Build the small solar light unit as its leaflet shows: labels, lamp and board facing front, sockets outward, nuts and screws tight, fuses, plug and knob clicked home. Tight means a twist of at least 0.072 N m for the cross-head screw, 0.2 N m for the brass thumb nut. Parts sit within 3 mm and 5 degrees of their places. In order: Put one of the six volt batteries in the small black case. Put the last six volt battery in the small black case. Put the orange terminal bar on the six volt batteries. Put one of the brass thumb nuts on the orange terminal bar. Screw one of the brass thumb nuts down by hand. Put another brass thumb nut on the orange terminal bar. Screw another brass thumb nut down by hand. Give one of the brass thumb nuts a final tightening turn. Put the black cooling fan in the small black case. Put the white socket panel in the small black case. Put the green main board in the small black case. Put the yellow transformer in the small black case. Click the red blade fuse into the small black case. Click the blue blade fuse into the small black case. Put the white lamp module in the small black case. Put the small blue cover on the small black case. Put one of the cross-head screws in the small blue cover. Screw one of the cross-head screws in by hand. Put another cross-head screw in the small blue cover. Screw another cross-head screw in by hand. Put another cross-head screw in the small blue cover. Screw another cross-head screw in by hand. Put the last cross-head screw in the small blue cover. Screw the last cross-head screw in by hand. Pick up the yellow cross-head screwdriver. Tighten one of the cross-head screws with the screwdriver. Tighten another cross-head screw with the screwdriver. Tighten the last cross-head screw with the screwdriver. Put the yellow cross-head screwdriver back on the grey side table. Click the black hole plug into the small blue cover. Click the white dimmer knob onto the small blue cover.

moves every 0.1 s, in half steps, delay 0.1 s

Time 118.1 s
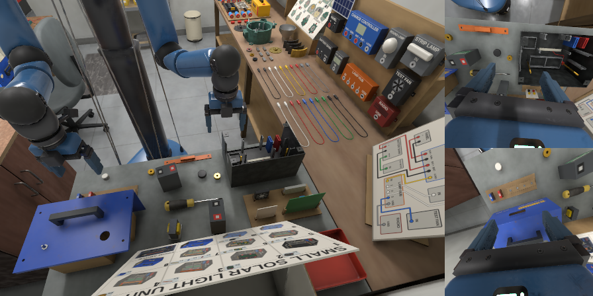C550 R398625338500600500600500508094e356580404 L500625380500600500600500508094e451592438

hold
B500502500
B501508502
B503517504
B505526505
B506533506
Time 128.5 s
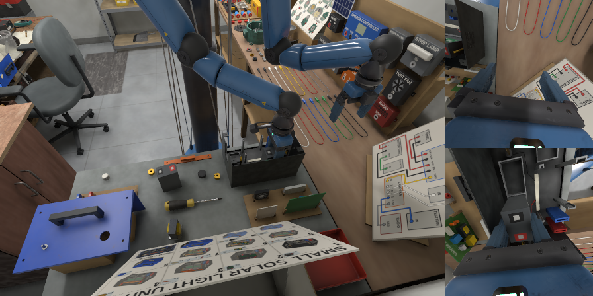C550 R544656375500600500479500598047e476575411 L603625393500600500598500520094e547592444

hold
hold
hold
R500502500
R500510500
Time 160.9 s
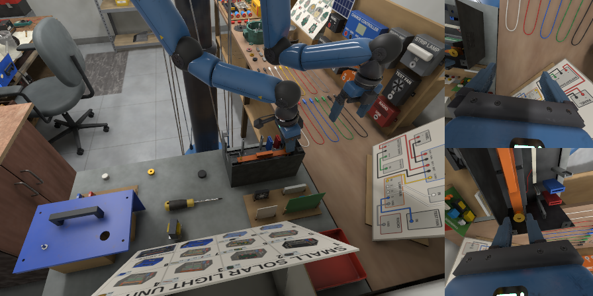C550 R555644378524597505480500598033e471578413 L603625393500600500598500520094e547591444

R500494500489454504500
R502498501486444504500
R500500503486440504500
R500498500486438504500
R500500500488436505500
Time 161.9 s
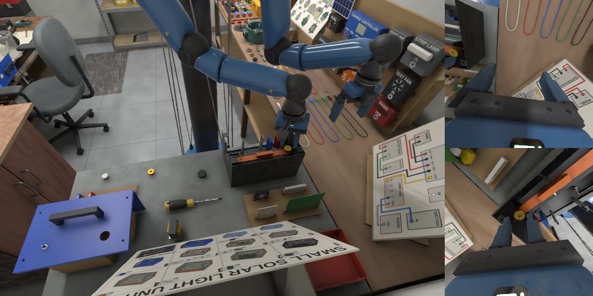C550 R555642378513599503405512528033e476574412 L603625393500600500598500520094e547591444

R502498501492436506500
R499500502493436505500
R500500500493436505500
R500498500495436506500
R500498500496436505500
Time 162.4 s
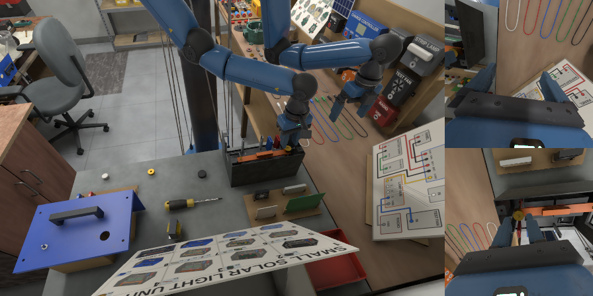C550 R555643378506600501406506466033e480571411 L603625393500600500598500520094e547592444

R500500500496438505500
R500500500498446506500
R500504500499458504500
R500516500499474502500
R502530501499490502500
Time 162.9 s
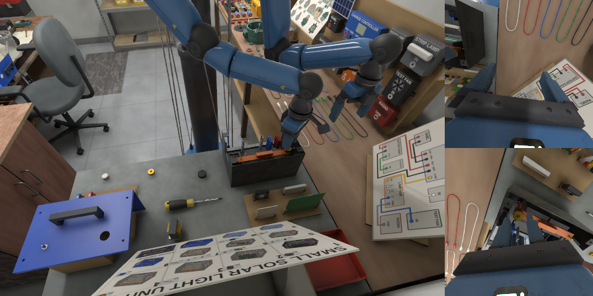C550 R555643378500600500437500423033e484568410 L603625393500600500598500520094e547591444

R499534502
R500530500500500500500
R500520500501500498467
hold
hold
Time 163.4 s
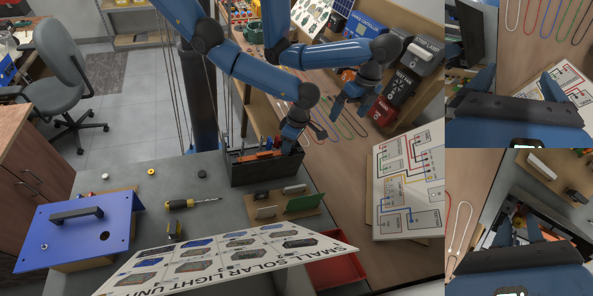C550 R555650378500600500440500420033e487564409 L603625393500600500598500520094e547591444

hold
R500500500
hold
hold
hold
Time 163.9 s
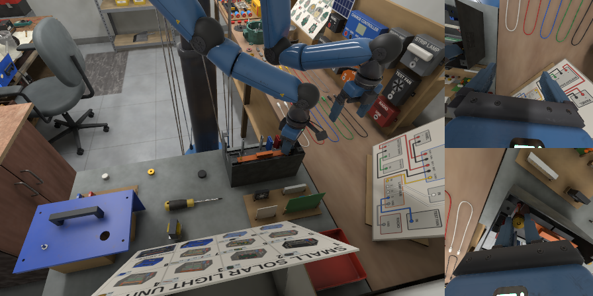C550 R555651378500600501440501420025e487564409 L603625393500600500598500520094e547591444

R500500500499546502500
R502500501499594502500
R503500500500606500500
R501500498500608500500
R500500500499608502500
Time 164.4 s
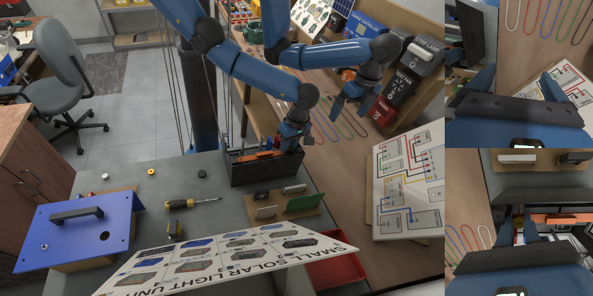C550 R555651378500600501404500474025e487564409 L603625393500600500598500520094e547591444

R500500500499608502500
R500500500500608500500
R500500500500608500500
R500500500500608500500
R500500500500608500500
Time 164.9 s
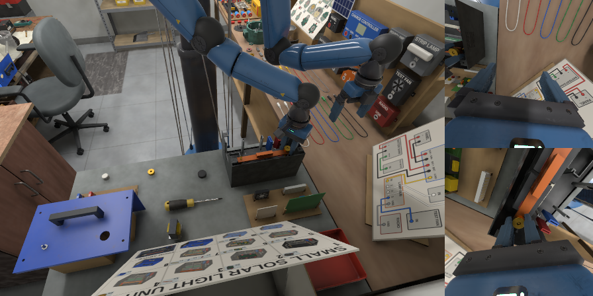C550 R556651378500600500429500570025e487564409 L603625393500600500598500520094e547591444

R500500500500610500500
R500500500500608500500
R500500500500608500500
R500500500500608500500
R499500502500608500500
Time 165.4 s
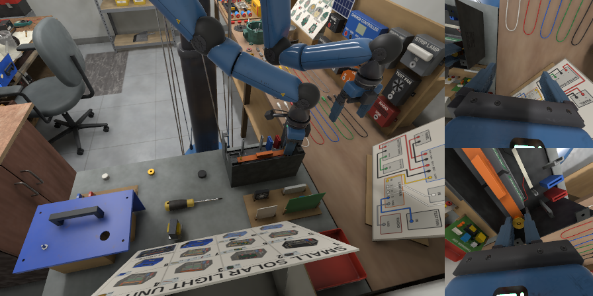C550 R556651378500600500515500599025e488564409 L603625393500600500598500520094e547591444

R499500502500608500500
R499500502500608500500
R499500502500610500500
R499500502500610500500
R500500503500608500500
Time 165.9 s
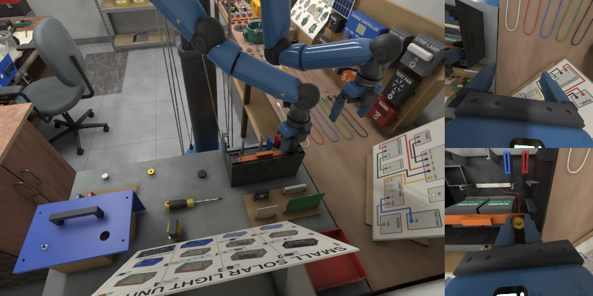C550 R556651378500600500596500526025e487564409 L603625393500600500598500520094e547591444

R500500500500608500500
R500500500500608500500
R500500500500608500500
R500500500500608500500
R500500500498608499500
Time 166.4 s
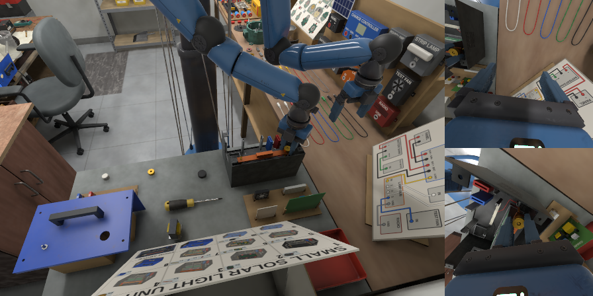C550 R555651378500600500578500438024e488563409 L603625393500600500598500520094e547591444

R500500500500608500500
R500500500500608500500
R500500500498600499500
R500500500500562500500
R500500500500522500500
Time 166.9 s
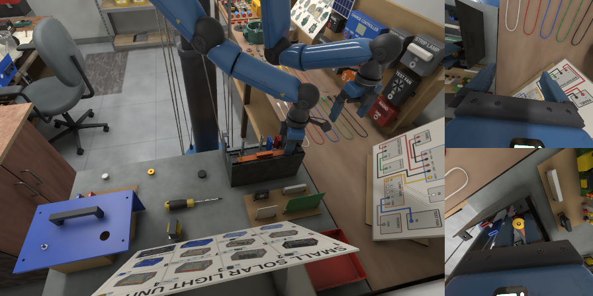C550 R555651378500600500488500401024e487564409 L603625393500600500598500520094e547592444

hold
hold
R500500500500500500510
R500500500500500500508
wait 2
R500494500500494500500
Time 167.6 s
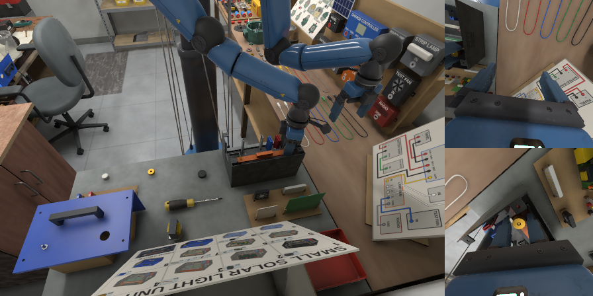C550 R555651378500600500478500402032e488564409 L603625393500600500598500520094e547592444

R500470500500474500500
R499448502500448500500
R499462502500422500500
R499488502500402500500
R499498502500392500500
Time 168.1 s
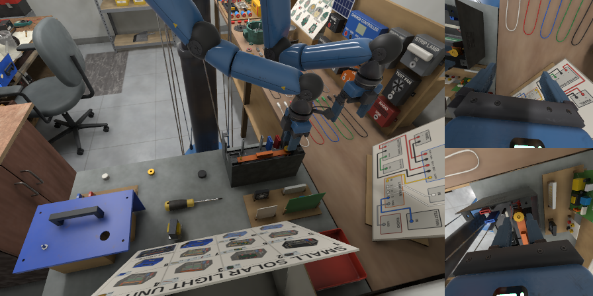C550 R556643378500600500526500403032e484567410 L603625393500600500598500520094e547591444

R500500500500390500500
R500500500500392500500
R500500500500392500500
R500500500500390500500
R500498500500392500500
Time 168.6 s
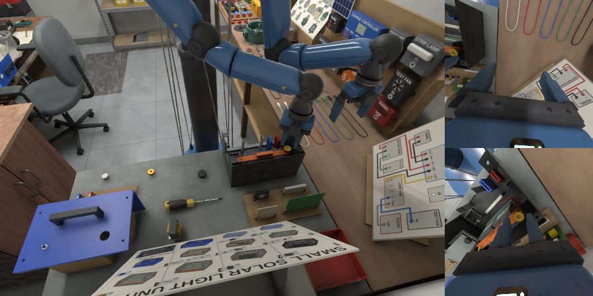C550 R556644378500600500597500475032e484568410 L603625393500600500598500520094e547591444

R500498500500392500500
R500500500500392500500
R500500500500392500500
R499500502500392500500
R499500502500392500500
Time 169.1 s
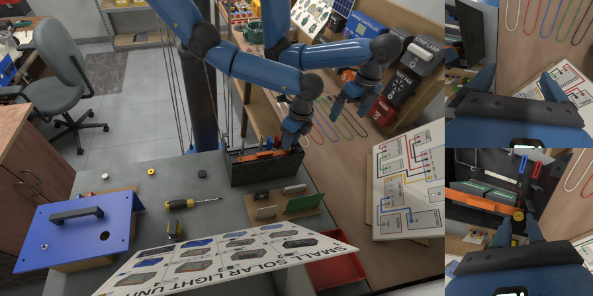C550 R556643378500600500570500571032e484567410 L603625393500600500598500520094e547591444

R499500502500390500500
R500498500500390500500
R500498500500392500500
R500500500498392499500
R500500500498392499500
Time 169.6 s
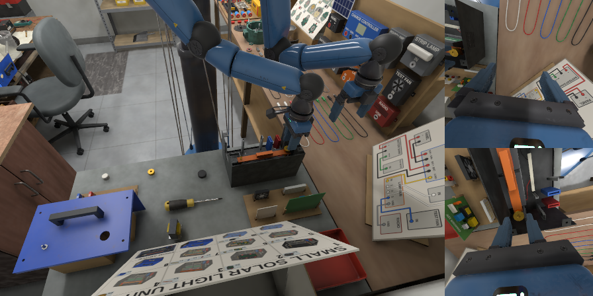C550 R556643378500600501483499599032e485567410 L603625393500600500598500520094e547591444

R500500500499392502500
R500498500500392500500
R499500502500390500500
R497500500500390500500
R500498500500392500500
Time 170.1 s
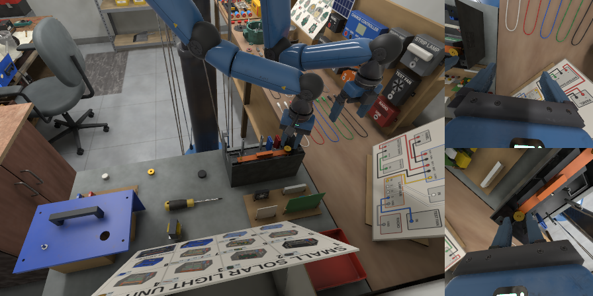C550 R556643378500600500403500524032e484567410 L603625393500600500598500520094e547591444

R500500500500392500500
R500500500500392500500
R500504500500396500500
R500528500500420500500
R500550500500448500500
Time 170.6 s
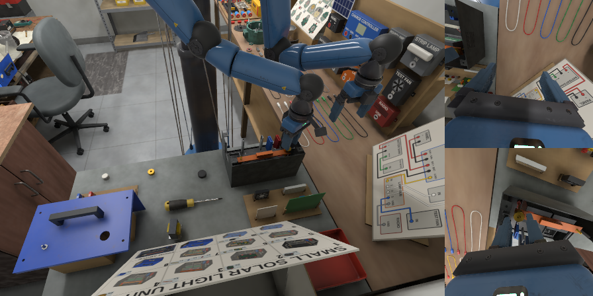C550 R556645378500600500428500431032e485567410 L603625393500600500598500520094e547591444

R500536500500474500500
R500512500
hold
hold
hold
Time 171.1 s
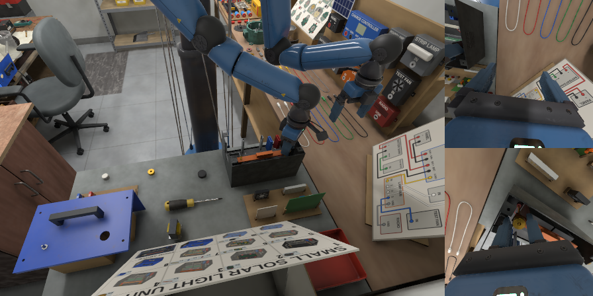C550 R556651378499600500441500420032e488563409 L603625393500600500598500520094e547591444

hold
R500500500500500500467
hold
hold
hold
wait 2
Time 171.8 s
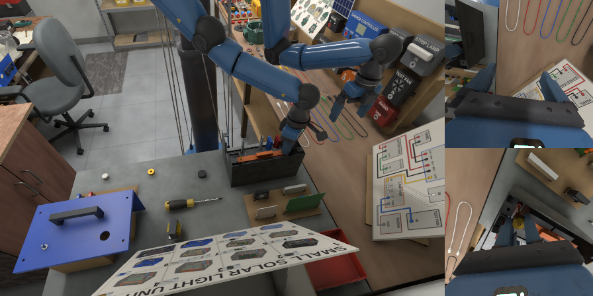C550 R556651378499600500440500420025e488563409 L603625393500600500598500520094e547591444

R500498500500508500500
R500498500500546500500
R500498500498588499500
R500498500498604499500
R502498501500608500500
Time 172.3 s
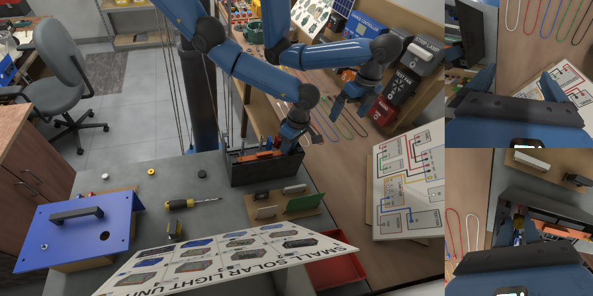C550 R556651378500600500416500445024e488564409 L603625393500600500598500520094e547592444

R502498501500608500500
R502498501500608500500
R502498501500608500500
R502498501500608500500
R502498501500608500500
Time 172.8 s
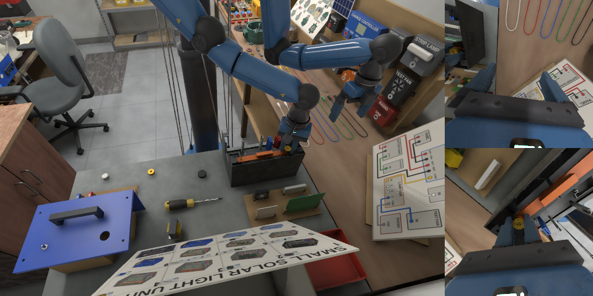C550 R555651378500600500406500535024e488563409 L603625393500600500598500520094e547591444

R502498501500608500500
R502498501500608500500
R502498501500610500500
R502498501500608500500
R502498501500608500500
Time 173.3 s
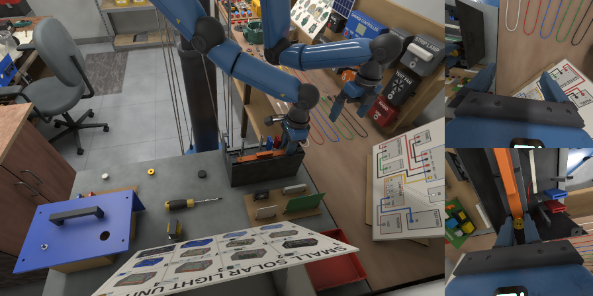C550 R555651378500600500494500600024e488564409 L603625393500600500598500520094e547591444

R502498501500608500500
R502498501500608500500
R502498501500608500500
R500498500500608500500
R500498500500608500500
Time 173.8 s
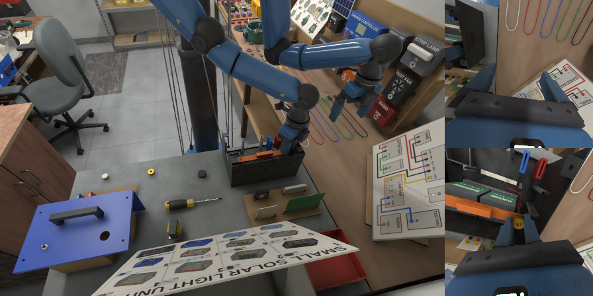C550 R555651378500600500583500555024e487564409 L603625393500600500598500520094e547591444

R500498500500608500500
R500498500500608500500
R500498500500610500500
R500498500500610500500
R500498500500608500500
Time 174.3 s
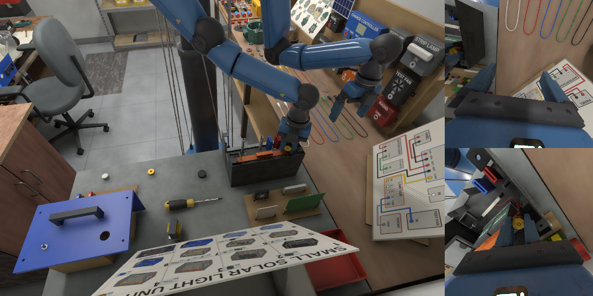C550 R556651378500600500589500455024e487564409 L603625393500600500598500520094e547591444

R500498500500608500500
R500498500500608500500
R500498500500608500500
R500498500500600500500
R500498500500562500500
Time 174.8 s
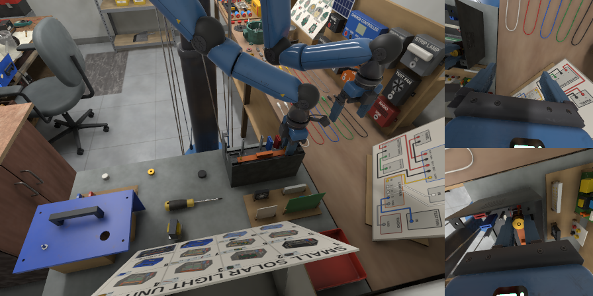C550 R556651378500600500506500400024e488564409 L603625393500600500598500520094e547591444

R500498500500522500500
hold
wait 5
R500496500
hold
hold
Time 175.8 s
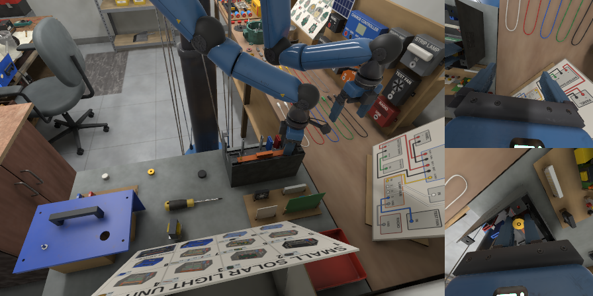C550 R556651378500600500478500402024e488564409 L603625393500600500598500520094e547592444

R500496500500500500510
R500496500500500500509
hold
R499500502
R499486502500486500500
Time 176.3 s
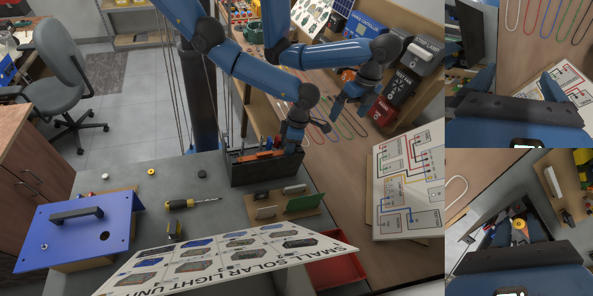C550 R556651378500600500478500402033e488564409 L603625393500600500598500520094e547591444

R499456502500462500500
R499452502500434500500
R499476502500408500500
R497496500502396501500
R500500500500392503500
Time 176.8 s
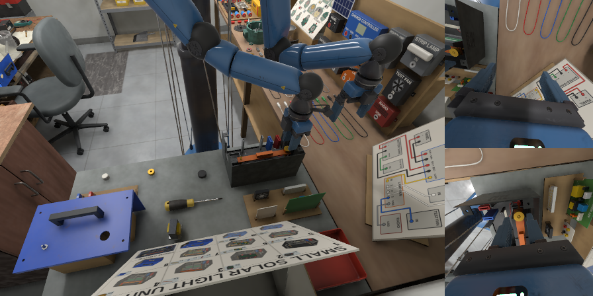C550 R556643378500600500536500407033e484568410 L603625393500600500598500520094e547591444

R500500500500390500500
R499500502500392500500
R497500500500392500500
R500498500500392500500
R500500500500392500500
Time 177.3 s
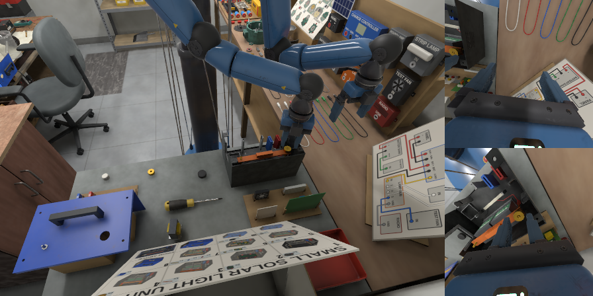C550 R555643378500600500599500485033e484567410 L603625393500600500598500520094e547591444

R500500500500392500500
R500500500500392500500
R500498500500390500500
R500498500500392500500
R499500502500392500500
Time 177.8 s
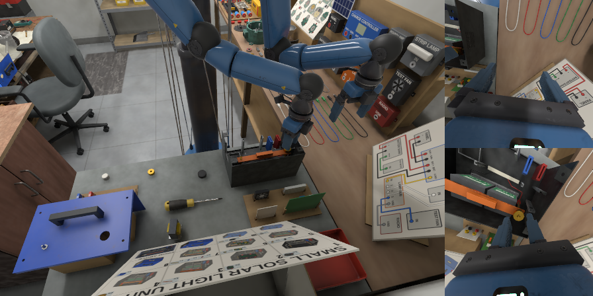C550 R556643378500600500562500578033e484567410 L603625393500600500598500520094e547591444

R500500500500392500500
R500500500500390500500
R500498500500390500500
R499500502500392500500
R500500500500392500500
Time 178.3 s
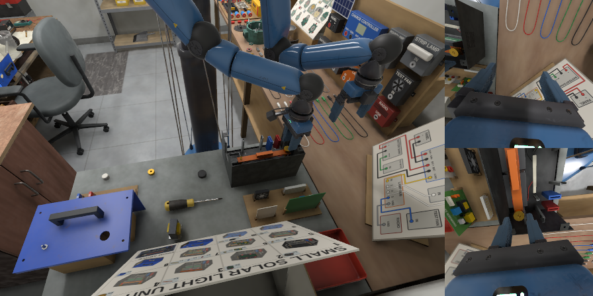C550 R556643378500600500463500593033e484567410 L603625393500600500598500520094e547591444

R500500500500392500500
R500498500498392499500
R499500502498392499500
R499500502500392500500
R500498500500392500500
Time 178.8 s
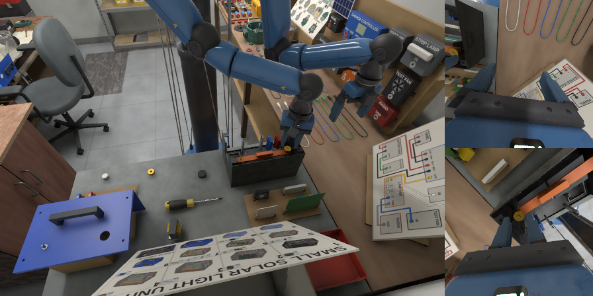C550 R555644378500600500401500514033e484568410 L603625393500600500598500520094e547592444

R500498500500392500500
R500500500500390500500
R500516500500406500500
R500544500500434500500
R500546500498462499500
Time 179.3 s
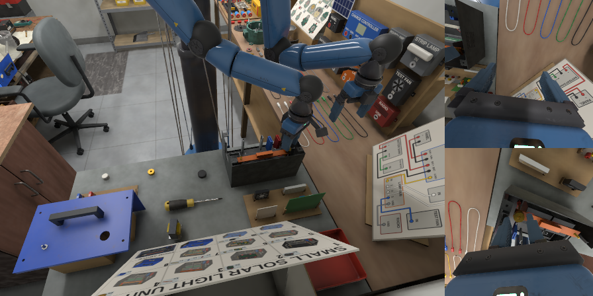C550 R556646378500600500432500427033e485567410 L603625393500600500598500520094e547591444

R500522500498484499500
hold
hold
hold
R500500500500502500467
